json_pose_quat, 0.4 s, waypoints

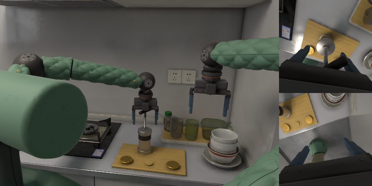R 615 -356 331, 0 0 -100, 0 -100 0, 110. L 808 -81 177, 1 0 -100, 22 -98 0, 98. Camera -200 -283 618, 94 22 -27, 23 -97 2
{"right": {"position": [0.615, -0.356, 0.331], "rotation": [0.001, -1.000, 0.000, 0.001], "gripper": 0.110}, "left": {"position": [0.808, -0.081, 0.177], "rotation": [0.001, -0.994, -0.111, -0.003], "gripper": 0.098}}

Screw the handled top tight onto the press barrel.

{"right": {"rotation": [0.001, -1.000, -0.001, 0.001]}, "left": {"position": [0.808, -0.081, 0.171], "rotation": [0.001, -0.863, -0.506, -0.001], "gripper": 0.058}}
